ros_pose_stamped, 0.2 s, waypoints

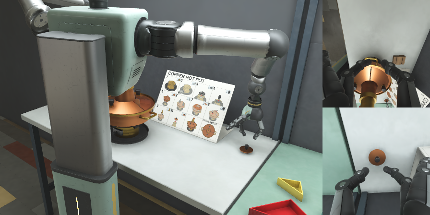R 426 -524 89, 0 0 -100, 26 97 0, 33, tips 0 -26 145, 23 100 132, 0 25 147, -23 103 129. L 461 326 325, 1 0 -100, 96 -29 1, 21, tips 0 20 145, 23 -102 129, 0 -19 146, -23 -103 129. Base. Camera -834 -577 748, 85 33 -40, 37 -93 1
right_pose: {position: {x: 0.4265, y: -0.5239, z: 0.0893}, orientation: {x: 0.130, y: 0.991, z: 0.002, w: 0.000}}
right_gripper: {position: 0.0332}
right_thumb: {thumb_x: 0.0000, thumb_y: -0.0264, thumb_z: 0.1451}
right_index: {index_x: 0.0230, index_y: 0.0999, index_z: 0.1316}
right_middle: {middle_x: 0.0000, middle_y: 0.0246, middle_z: 0.1465}
right_ring: {ring_x: -0.0230, ring_y: 0.1027, ring_z: 0.1290}
left_pose: {position: {x: 0.4613, y: 0.3261, z: 0.3250}, orientation: {x: 0.803, y: 0.595, z: 0.003, w: 0.004}}
left_gripper: {position: 0.0214}
left_thumb: {thumb_x: 0.0000, thumb_y: 0.0204, thumb_z: 0.1453}
left_index: {index_x: 0.0230, index_y: -0.1025, index_z: 0.1290}
left_middle: {middle_x: 0.0000, middle_y: -0.0187, middle_z: 0.1464}
left_ring: {ring_x: -0.0230, ring_y: -0.1026, ring_z: 0.1293}
base: {forward: 0.0000, left: 0.0000, turn_left: 0.000}

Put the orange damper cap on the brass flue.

right_pose: {position: {x: 0.4264, y: -0.5247, z: 0.0834}, orientation: {x: 0.133, y: 0.991, z: 0.001, w: 0.002}}
right_gripper: {position: 0.0335}
right_thumb: {thumb_x: 0.0000, thumb_y: -0.0269, thumb_z: 0.1450}
right_index: {index_x: 0.0230, index_y: 0.1038, index_z: 0.1277}
right_middle: {middle_x: 0.0000, middle_y: 0.0254, middle_z: 0.1464}
right_ring: {ring_x: -0.0230, ring_y: 0.1026, ring_z: 0.1291}
left_pose: {position: {x: 0.4613, y: 0.3272, z: 0.3245}, orientation: {x: 0.803, y: 0.596, z: -0.002, w: -0.001}}
left_gripper: {position: 0.0227}
left_thumb: {thumb_x: 0.0000, thumb_y: 0.0203, thumb_z: 0.1454}
left_index: {index_x: 0.0230, index_y: -0.1023, index_z: 0.1292}
left_middle: {middle_x: 0.0000, middle_y: -0.0190, middle_z: 0.1458}
left_ring: {ring_x: -0.0230, ring_y: -0.1025, ring_z: 0.1294}
base: {forward: 0.0001, left: -0.0003, turn_left: 0.000}
